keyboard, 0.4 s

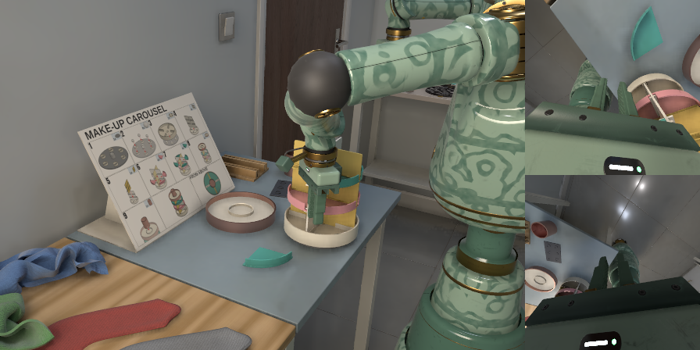R 391 358 1539, 2 100 1, 97 -2 23, 18. L 128 523 1004, 1 100 0, -28 0 96, 21. Base. Camera 1440, 1 40 92, 100 -3 0

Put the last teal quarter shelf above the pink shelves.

L> a64 f61 w5 q1
